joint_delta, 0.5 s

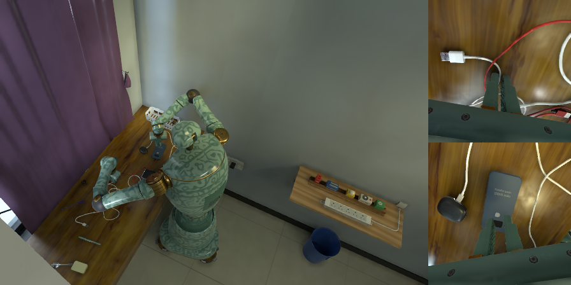R joints 121 15 -123 108 -98 69 101, 445 -57 352, 1 -1 -100, -58 -81 0, 16. L joints 67 61 -74 108 100 -98 4, 458 313 267, -1 -1 -100, -95 -30 1, 6. Torso joints 248. Base. Camera -570 743 2120, 35 -50 -80, -71 -69 12

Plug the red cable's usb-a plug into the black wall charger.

L496514504510497508494497 B500500500
